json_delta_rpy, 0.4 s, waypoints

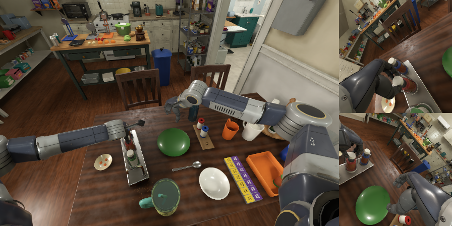R 573 -52 290, 0 0 -100, 85 53 0, 57, tips 15 11 124, 24 83 126, 6 83 125, -10 40 66, -22 39 60. L 537 199 181, 1 -1 -100, -94 -34 0, 23, tips 15 -27 124, 23 -66 126, 2 -64 125, -10 -43 55, -22 -41 51. Base. Camera 116 -5 777, 70 -5 -71, -7 -100 0

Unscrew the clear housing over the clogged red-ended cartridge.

{"right": {"position": {"x": 0.0, "y": -0.4, "z": -0.4}, "rotation": {"roll": 0.1, "pitch": 0.0, "yaw": 0.0}, "thumb": {"thumb_x": 0.1, "thumb_y": 0.1, "thumb_z": 0.0}, "index": {"index_x": -0.2, "index_y": 1.0, "index_z": 0.0}, "middle": {"middle_x": 0.0, "middle_y": 0.1, "middle_z": 0.0}, "ring": {"ring_x": -0.1, "ring_y": -0.3, "ring_z": -0.4}, "little": {"little_x": 0.2, "little_y": 0.0, "little_z": 0.1}}, "left": {"position": {"x": -0.2, "y": 0.2, "z": 0.5}, "rotation": {"roll": 0.4, "pitch": 0.3, "yaw": 52.3}, "grip": 0.08, "thumb": {"thumb_x": 4.3, "thumb_y": -41.1, "thumb_z": -19.0}, "index": {"index_x": -2.7, "index_y": 25.1, "index_z": -10.1}, "middle": {"middle_x": 3.3, "middle_y": 20.6, "middle_z": -10.1}, "ring": {"ring_x": -0.1, "ring_y": -0.3, "ring_z": -0.2}, "little": {"little_x": 0.4, "little_y": 0.0, "little_z": 0.0}}, "base": {"forward": 0.1, "left": -0.1, "turn_left": 0.0}}
